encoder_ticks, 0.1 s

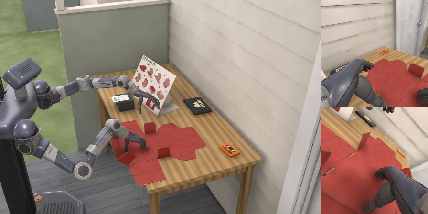R joints 14 61 -57 80 31 -81 32, 606 -31 796, 2 0 -100, 97 25 2, 90, tips 15 -5 125, 21 99 125, 4 100 125, -12 100 122, -28 98 105. L joints 35 90 -73 64 83 -48 32, 711 132 954, 19 -47 -87, -97 4 -23, 96, tips 15 12 123, 21 -106 124, 4 -106 125, -13 -107 122, -28 -104 103. Torso joints 410. Base. Camera 547 -1662 2085, 11 84 -52, 99 -13 0
2208,2742,1404,2954,2403,1132,2412,90,15,-5,125,21,99,125,4,100,125,-12,100,122,-28,98,105,2446,3069,1215,2774,2987,1498,2409,96,15,12,123,21,-106,124,4,-106,125,-13,-107,122,-28,-104,103,410,0,0,2048

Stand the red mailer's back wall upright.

2209,2735,1401,2956,2398,1138,2416,88,18,-4,125,21,99,125,4,100,126,-12,99,122,-28,100,105,2452,3082,1214,2767,2980,1440,2566,96,15,12,123,21,-106,125,4,-107,125,-13,-107,122,-28,-105,102,409,0,0,2048
